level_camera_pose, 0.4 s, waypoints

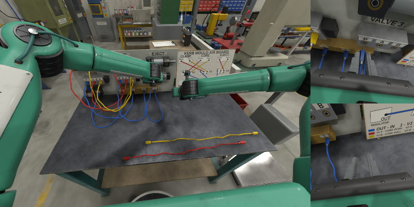R 143 448 546, -7 71 70, 99 -1 10, 26. L -23 405 617, -6 71 70, 100 0 9, 15. Base. Head -6 44. Camera 1364, 0 70 72, 100 0 0
R536612387493571570599499510026 L494601404494571570600500509015 B500500500 E500500

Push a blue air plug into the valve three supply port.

L494601407494571570600500509000
